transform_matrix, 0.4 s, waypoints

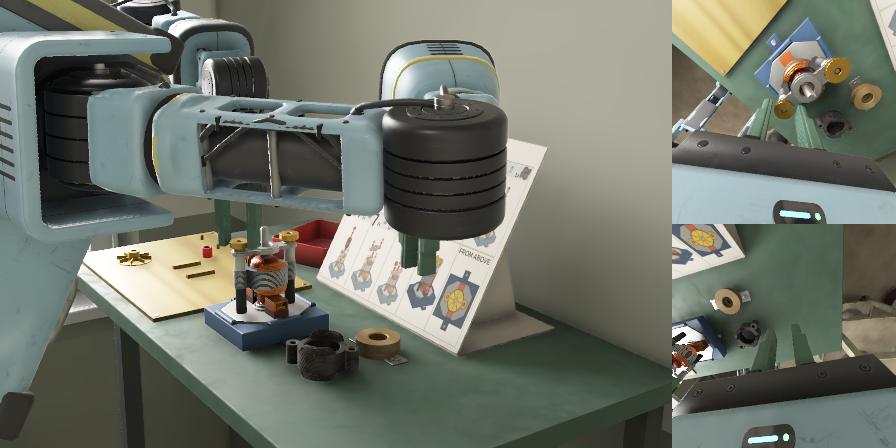R 415 -320 162, 0 0 -100, -11 -99 0, 22. L 357 -30 131, 1 0 -100, 49 -87 0, 33. Base. Camera -297 -1055 500, 60 75 -28, 78 -63 0
right matrix: 0.993 -0.115 0.000 0.415 -0.115 -0.993 0.001 -0.320 0.000 -0.001 -1.000 0.162; gripper: 0.022
left matrix: 0.871 0.490 0.008 0.357 0.490 -0.872 0.004 -0.030 0.009 0.001 -1.000 0.131; gripper: 0.033
base: 0.000 0.000 0.000

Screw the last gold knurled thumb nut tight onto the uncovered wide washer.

left matrix: 0.510 0.860 0.007 0.357 0.860 -0.510 0.008 -0.030 0.010 0.002 -1.000 0.132
